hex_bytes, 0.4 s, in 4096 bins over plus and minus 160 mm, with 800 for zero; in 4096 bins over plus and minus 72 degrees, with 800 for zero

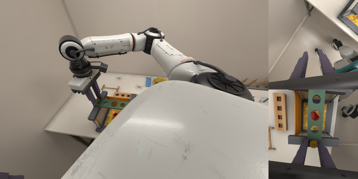R -191 369 281, 0 100 0, -22 0 -98, 32. L -285 292 -25, 0 100 0, 80 0 60, 35. Base. Head -57 46. Camera 560, 0 72 69, 100 0 0

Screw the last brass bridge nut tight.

8007FE7FB8028067AFFF9800800800800800800BAB800800800800800
